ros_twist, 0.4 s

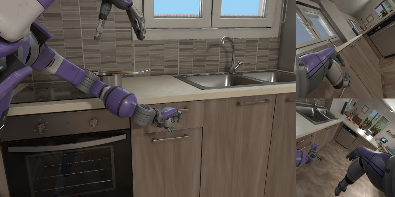R 353 42 460, 0 0 -100, 100 0 0, 96, tips 15 -12 123, 21 106 124, 4 106 125, -13 107 122. L 630 320 59, 50 29 -82, -71 -41 -58, 13, tips 17 -28 106, 17 -67 108, 6 -44 74, -11 -41 66. Camera 268 -642 456, 23 94 -25, 97 -24 -2

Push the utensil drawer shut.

right_twist: {linear: {x: 0.000, y: 0.000, z: 0.000}, angular: {x: 0.00, y: 0.00, z: 0.00}}
right_gripper: {position: 0.096}
right_thumb: {thumb_x: 0.000, thumb_y: 0.000, thumb_z: 0.000}
right_index: {index_x: 0.000, index_y: 0.000, index_z: 0.000}
right_middle: {middle_x: 0.000, middle_y: 0.000, middle_z: 0.000}
right_ring: {ring_x: 0.000, ring_y: 0.000, ring_z: 0.000}
left_twist: {linear: {x: 0.009, y: 0.038, z: -0.008}, angular: {x: 0.00, y: 0.00, z: 0.00}}
left_gripper: {position: 0.013}
left_thumb: {thumb_x: 0.000, thumb_y: 0.000, thumb_z: 0.000}
left_index: {index_x: 0.000, index_y: 0.000, index_z: 0.000}
left_middle: {middle_x: 0.000, middle_y: 0.000, middle_z: 0.000}
left_ring: {ring_x: 0.000, ring_y: 0.000, ring_z: 0.000}
